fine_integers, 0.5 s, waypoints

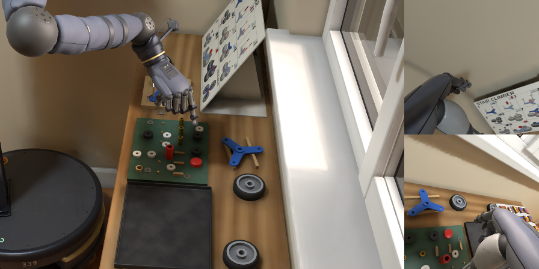R 407 -448 920, 3 0 -100, 60 -80 2, 72, tips 15 -12 123, 15 105 124, 6 44 74, -10 41 66, -22 39 59. L 610 -23 1314, 0 0 -100, -100 0 0, 96, tips 15 12 123, 21 -106 124, 4 -106 125, -13 -107 122, -28 -104 102. Camera 111 -1605 1815, 24 74 -63, 97 -24 8
40684,-44788,91999,29635,9943,492,7182,1510,-1227,12300,1499,10544,12365,598,4366,7448,-972,4051,6623,-2154,3872,5944,61017,-2281,131401,22222,-22203,-24,9600,1505,1197,12309,2109,-10566,12424,398,-10619,12530,-1253,-10689,12155,-2814,-10438,10222

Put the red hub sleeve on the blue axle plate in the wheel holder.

39712,-44527,91191,29954,9472,-20,7215,1492,-1201,12307,1488,10566,12416,600,4365,7438,-980,3973,6651,-2141,3870,5935,61029,-2260,131350,22226,-22199,-25,9600,1505,1198,12309,2109,-10566,12424,398,-10620,12530,-1253,-10689,12155,-2814,-10437,10222
